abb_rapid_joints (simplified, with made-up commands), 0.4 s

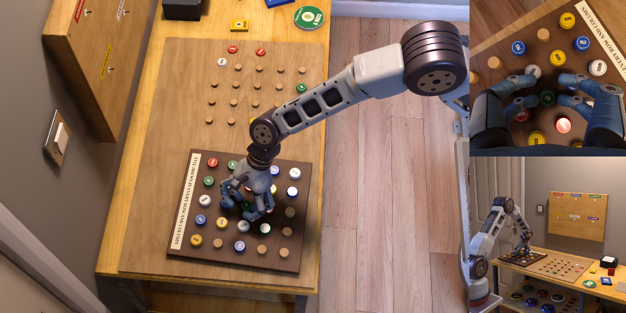R joints -5 37 98 44 34 3, 949 157 52, 26 42 -87, 84 -54 0, 30, tips 18 -23 131, 18 23 131, -18 22 130, -18 -23 130. Torso joints 354. Base. Camera 821 720 1370, 11 -47 -88, -99 -11 -6
MoveAbsJ [-5.0,37.3,97.6,44.4,34.4,2.6], v10, fine, tool0;
g_MoveTo 30.0;
Set_thumb [18.4,-23.1,130.6];
Set_index [18.4,22.9,130.7];
Set_middle [-18.4,22.4,130.0];
Set_ring [-18.4,-22.5,130.0];
Set_torso [354.2];
Set_base [0.0,0.0,0.0];

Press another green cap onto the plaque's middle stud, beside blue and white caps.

MoveAbsJ [-5.0,37.1,97.6,44.2,34.6,2.8], v10, fine, tool0;
g_MoveTo 24.8;
Set_thumb [18.4,-18.8,130.6];
Set_index [18.4,19.4,130.7];
Set_middle [-18.4,20.3,131.1];
Set_ring [-18.4,-20.5,131.1];
Set_base [0.0,-0.1,0.0];
